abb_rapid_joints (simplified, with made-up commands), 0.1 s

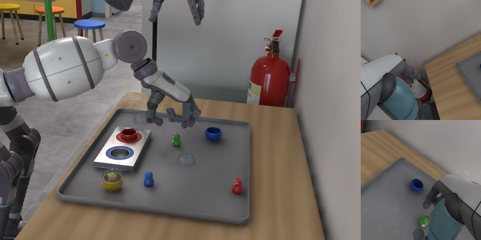R joints 29 35 -13 107 23 -74 26, 676 -333 812, -1 0 -100, 100 -9 -1, 31, tips 24 23 135, 24 93 136, 9 55 92. L joints 71 21 -54 116 26 -107 60, 662 -34 1048, 0 0 -100, -100 0 0, 119, tips 21 14 152, 30 -130 154, 6 -130 154. Torso joints 510. Camera 719 -1364 1324, -2 90 -43, 100 4 5
T_ROB_R: MoveAbsJ [29.1,35.4,-13.2,107.5,22.6,-73.7,26.4], v10, fine, tool0;
T_ROB_R: g_MoveTo 30.8;
T_ROB_R: Set_thumb [24.1,22.8,134.8];
T_ROB_R: Set_index [24.2,93.3,136.1];
T_ROB_R: Set_middle [8.7,54.7,92.4];
T_ROB_L: MoveAbsJ [71.3,21.0,-53.8,116.1,25.9,-106.7,60.5], v10, fine, tool0;
T_ROB_L: g_MoveTo 119.0;
T_ROB_L: Set_thumb [21.4,13.5,151.9];
T_ROB_L: Set_index [29.9,-129.6,153.6];
T_ROB_L: Set_middle [5.8,-130.1,154.5];
Set_torso [509.6];

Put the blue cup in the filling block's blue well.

T_ROB_R: MoveAbsJ [36.1,32.0,-16.1,99.9,21.4,-72.7,24.7], v400, fine, tool0;
T_ROB_R: g_MoveTo 31.3;
T_ROB_R: Set_thumb [24.1,22.2,134.8];
T_ROB_R: Set_index [24.1,93.5,136.1];
T_ROB_R: Set_middle [8.7,55.0,92.3];
T_ROB_L: MoveAbsJ [71.2,21.0,-53.7,116.0,26.0,-106.6,60.5], v10, fine, tool0;
